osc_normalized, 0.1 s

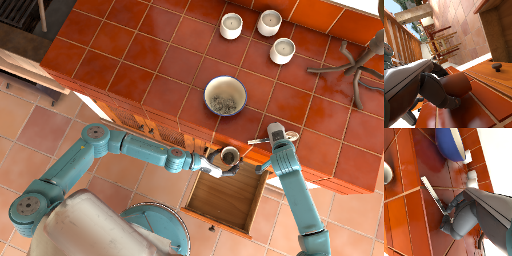R 624 -346 879, 20 -32 -93, 85 52 0, 2, tips 17 34 107, 19 57 108, 7 45 64. L 515 -213 767, 79 -45 -42, 50 87 0, 61, tips 15 -11 125, 21 -86 125, 4 -87 125. Camera 305 -156 1857, 24 10 -97, 37 -93 -1

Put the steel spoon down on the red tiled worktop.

[0.028, -0.070, 0.000, 0.000, 0.000, 0.000, 0.99, 0.000, 0.000, 0.000, 0.000, 0.000, 0.000, 0.000, 0.000, 0.000, -0.013, -0.004, 0.034, 0.000, 0.000, 0.000, 0.04, 0.000, 0.000, 0.000, 0.000, 0.000, 0.000, 0.000, 0.000, 0.000]
